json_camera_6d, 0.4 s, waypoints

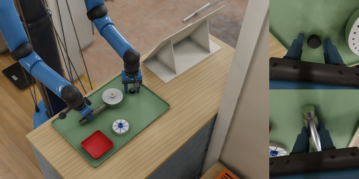R -214 123 1686, 23 46 86, -69 -54 48, 27. L -13 1 1797, 0 65 76, -100 6 -4, 48. Base. Camera 1379, -1 -65 -76
{"right": {"position": [-0.214, 0.123, 1.686], "rotation": [-0.684, 0.704, -0.190, -0.692, -0.544, 0.476], "gripper": 0.027}, "left": {"position": [-0.013, 0.001, 1.797], "rotation": [0.071, 0.760, -0.647, -0.997, 0.056, -0.043], "gripper": 0.048}, "base": [0.000, 0.000, 0.000]}

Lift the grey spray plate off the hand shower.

{"right": {"position": [-0.214, 0.123, 1.687], "rotation": [-0.685, 0.702, -0.193, -0.691, -0.542, 0.478], "gripper": 0.000}, "left": {"position": [-0.014, -0.019, 1.773], "rotation": [0.071, 0.760, -0.647, -0.997, 0.056, -0.043], "gripper": 0.048}, "base": [0.000, 0.000, 0.000]}
